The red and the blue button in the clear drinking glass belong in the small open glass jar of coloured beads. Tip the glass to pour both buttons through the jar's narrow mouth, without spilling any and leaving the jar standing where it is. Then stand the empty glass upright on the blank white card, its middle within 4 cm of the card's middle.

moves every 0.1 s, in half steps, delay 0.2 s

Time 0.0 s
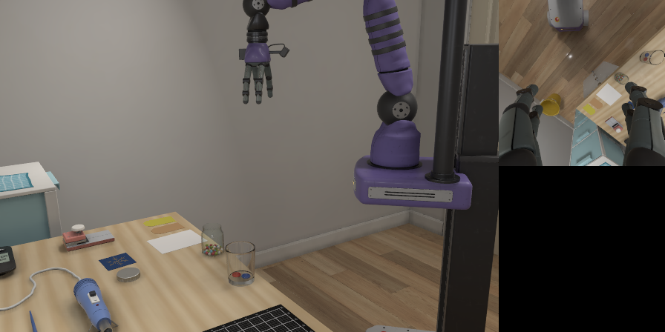C514 R505536594500600500474500403126t518426647i518574647m482574647r482426647e586458604

hold
R499506487497504497500t500506500i500494500m500494500r500506500
R496516470491512494500t500512500i500489500m500489500r500511500
R490530453486518492500t500511500i500489500m500489500r500511500
R488538438483524489500t500502501i500496501m500496501r500504501
R487546431482528487500t500510502i500483503m500483503r500517503
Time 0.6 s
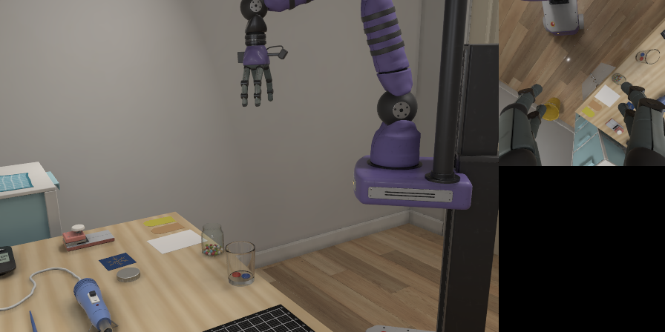C514 R504541586505600492464494407109t518438647i518563647m482563647r482437647e582459604

R487552431480528489500t500499499i500498499m500498499r500502499
R488554432479528487500t500500498
R487554434479528487500t500498499i500502499m500502499r500498499
R487556434479528487500t500513501i500484501m500484501r500516501
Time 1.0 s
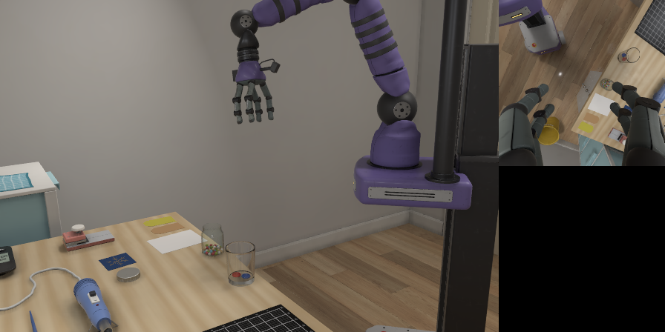C514 R501551572510597478446487417102t518439647i518557648m482557648r482443648e572463603

R488558435480528486500t500501500i500502500m500502500r500498500
R488560438480528486500
R490562439480528489500
R491560443480528489500
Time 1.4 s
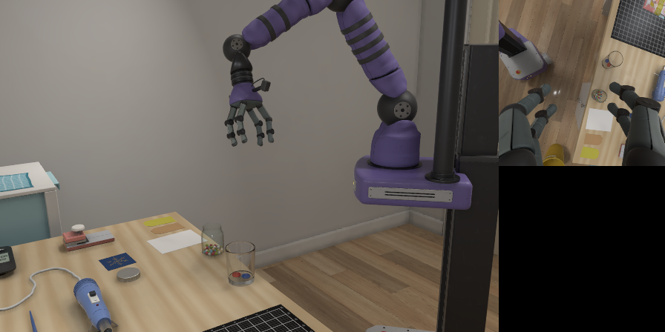C514 R498564557514591461428482433098t518442647i518556648m482556648r482444648e561469602

R491560443479530487500
R491560446479530487500
R491560449480528489500
R493558451480528489500
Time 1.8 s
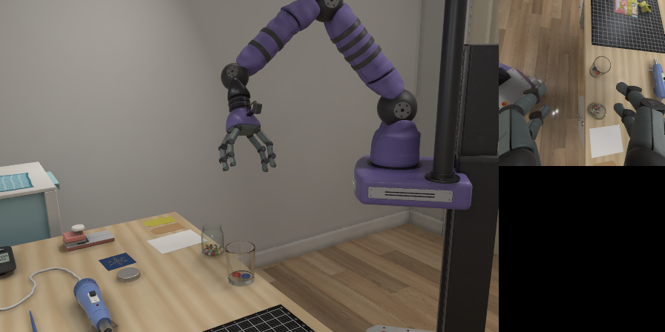C514 R496577544512582444413482454105t518439647i518560647m482560647r482440647e551476602

R493556453479528487500
R493554459479528487500
R494552460480528489500
R497548463480528489500
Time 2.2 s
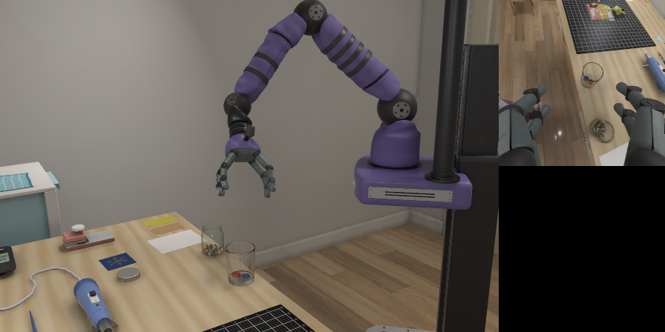C514 R494592532505570429403486480105t518439647i518560647m482560647r482440647e540485605

R497546466480528486500e459556533
R496540470482528487500e462558538
R497534475482526490500e465560547
R500526483484520493500e472558548
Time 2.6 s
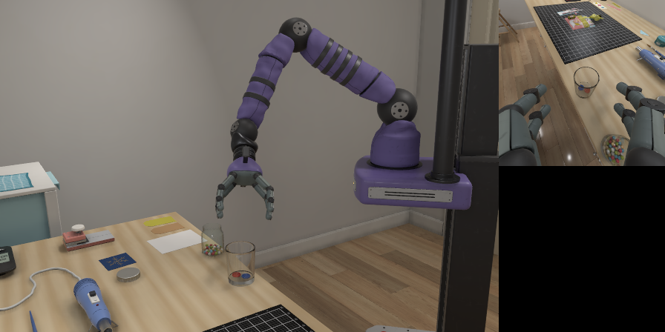C514 R493600524497560420400494500105t518439647i518560647m482560647r482440647e531497612

R500520489487516493500
R500510492491510494500
R500502497
hold
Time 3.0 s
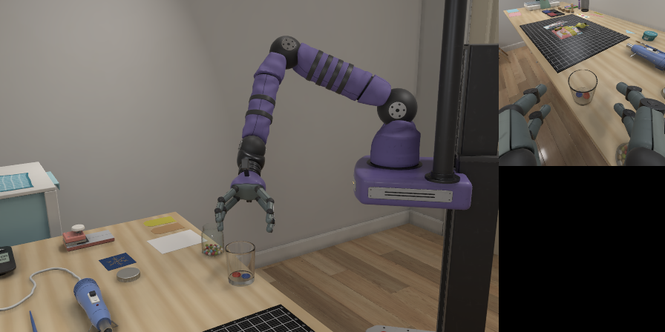C514 R493605521489553416401500513105t518439647i518560647m482560647r482440647e526508621

hold
R499502499t500502500
R497516486t500506500i500496500m500496500r500504500
R496534473500502500500
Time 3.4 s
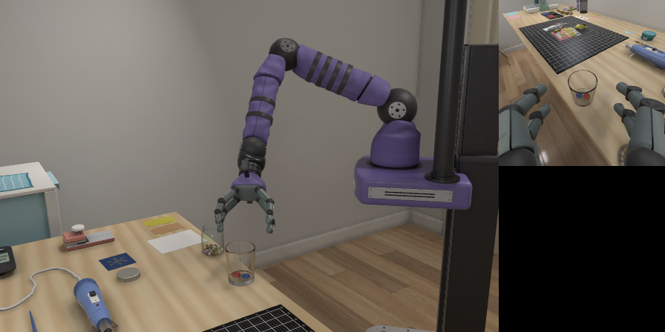C514 R493605521489553416401500513105t518440647i518560647m482560647r482440647e526508621

R494548460
R493552453i500496500m500496500r500504500
R494546455501500501500t500501500i500496500m500496500r500504500
R496536462t500501500
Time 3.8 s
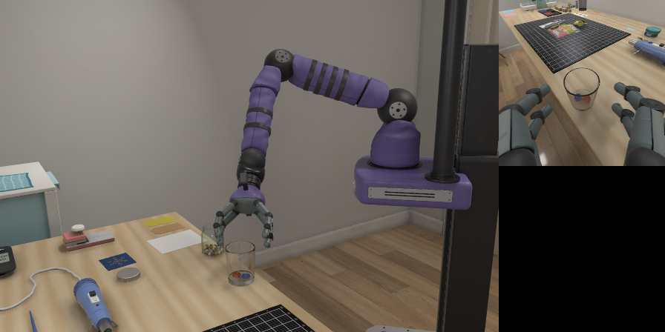C514 R491614513489553416401500513095t518445647i518556647m482556647r482444647e521520617

R496526470i500496500m500496500r500504500
R496518479t500509500i500485500m500485500r500515500
R499508490t500500501i500499500m500499500r500501500
Rt500499500i500503500m500503500r500497500
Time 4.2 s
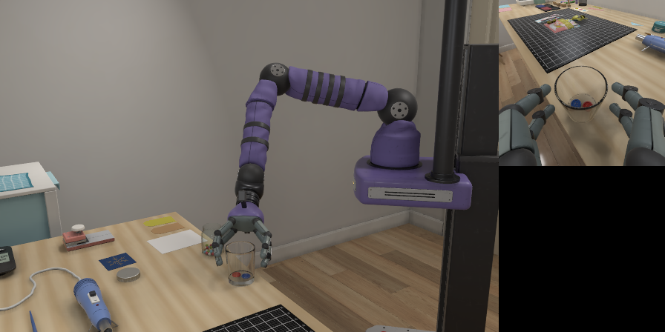C514 R490621506489553416401500513086t518448647i518550647m482550647r482450647e518527612

R500498500
hold
hold
hold
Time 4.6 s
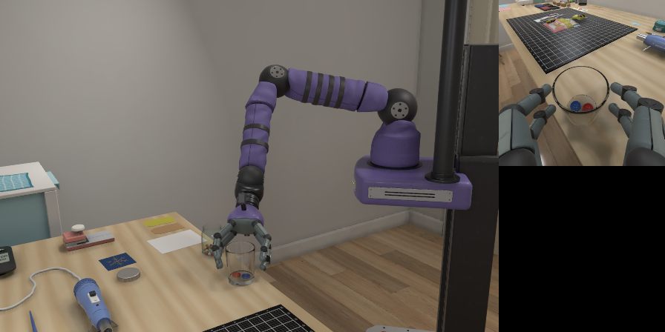C514 R490621506488553416401500513090t518447647i518552647m482552647r482448647e518527611

Rt500507500i500496500m500496500r500504500
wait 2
Ri500496500m500496500r500504500
Ri500496500m500496500r500504500
Ri500496500m500496500r500504500
Rt500502500i500496500m500496500r500504500
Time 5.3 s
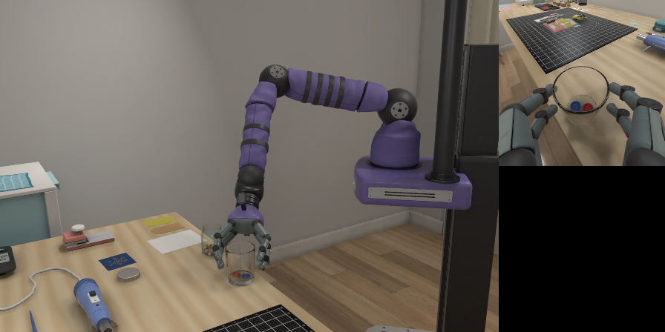C514 R490621506488553416401500513076t518454647i518546647m482546647r482454647e518527611

Rt500503500i500496500m500496500r500504500
Rt500503500i500496500m500496500r500504500
Rt500504500i500496500m500496500r500504500
Rt500505500i500495500m500495500r500505500
Rt500505500i500495500m500495500r500505500
Rt500505500i500495500m500495500r500505500
Rt500499500i500500499m500495500r500500499
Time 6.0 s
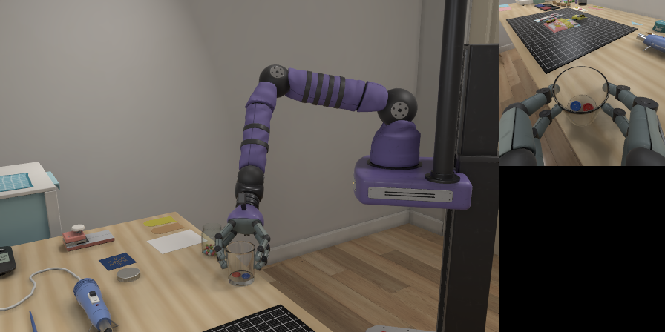C514 R490621506488553416401500513064t518460647i518539647m482539647r482461647e518527611

R500500500t500501499i500498499m500498499r500502499
Rt500511498i500484497m500485497r500516497
Rt500522496i500470493m500472493r500530493
Rt500528493i500461488m500463488r500538488
R500486503
R500466503
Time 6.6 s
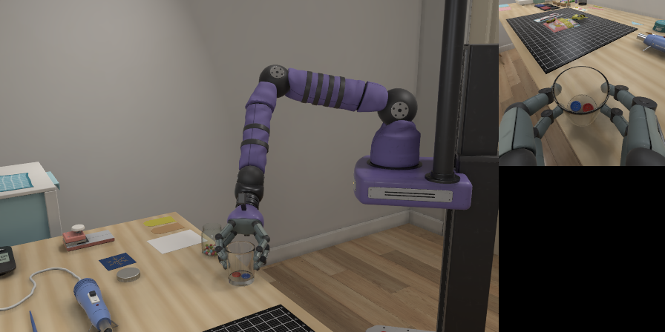C514 R490621506489553416401500513058t519463646i518537646m482535646r482464646e518527611

R496438507504500501500
R492414523514500500500
R487408538521498501500
R480414554527498504500
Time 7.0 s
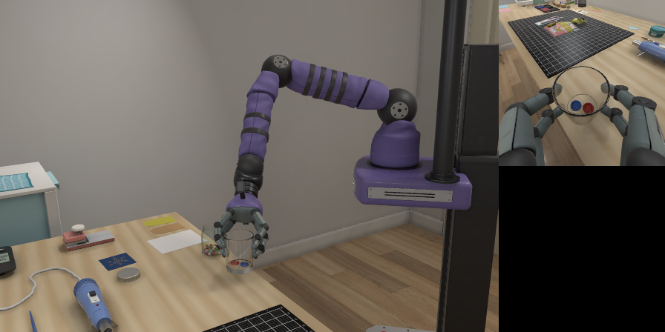C514 R489609509488558419401499513058t519463646i518537646m482535646r482464646e523513610

R473428569530498504500
R469440582530498501500
R466456591530498501500
R465472595531498503500
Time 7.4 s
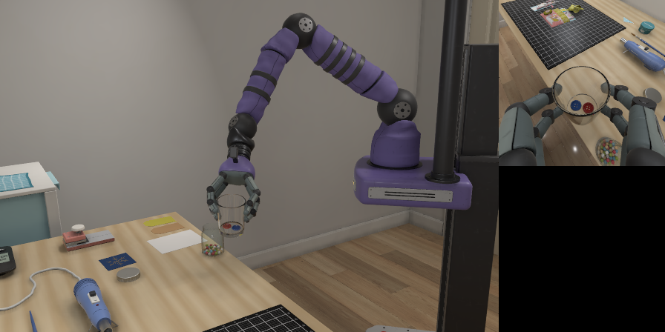C514 R484594524488573433401494511058t519463646i518537646m482535646r482464646e538488598

R465486598531498503500
R462498598530498504500
R464514596531498503500
R464526593534498503500
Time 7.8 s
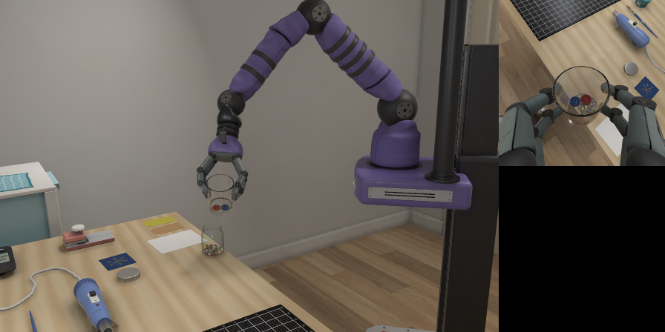C514 R475591548487587453401489507058t519463646i518537646m482535646r482464646e544482594

R471538578534498503500
R476546558533498504500
R485546535530498504500
R493540516525498503500
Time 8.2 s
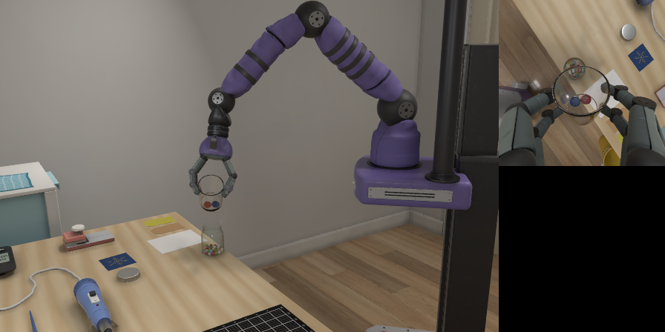C514 R469599563486595473401486503058t519463646i518537646m482535646r482464646e541486589

R500528503516500501500
R500510500507500501500
hold
R501498499
